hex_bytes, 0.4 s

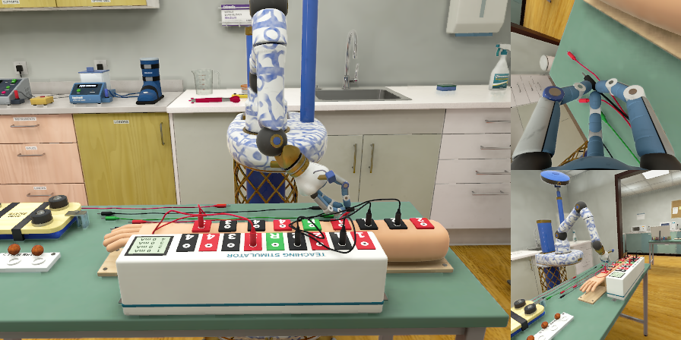R 209 434 913, 70 72 3, -71 70 -3, 6, tips 0 -16 147, 12 1 144, -5 2 140. Base. Camera 1297, -1 34 94, 100 2 0

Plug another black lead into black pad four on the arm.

8E57EB4A75425934C2FFF800800800800800800800800800800800800
